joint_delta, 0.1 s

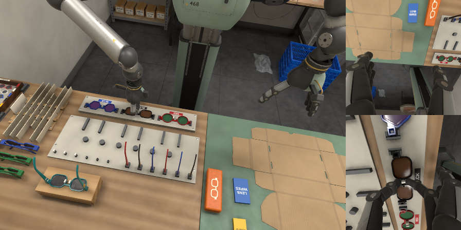R joints 88 49 -122 120 -61 -17 -23, 387 -240 33, 0 1 -100, -100 1 0, 7, tips 0 -13 145, 23 77 145, 0 12 147, -23 85 142. L joints 137 46 -131 113 -75 27 -121, 486 290 327, 0 0 -100, 0 -100 0, 126, tips 0 76 145, 23 -74 147, 0 -74 147, -23 -74 147. Torso joints 781. Base. Camera 991 -34 815, -61 -4 -79, -16 98 8

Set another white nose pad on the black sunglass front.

R500500500499501500499501t500499500i500500500m500501500r500502499 B500500500
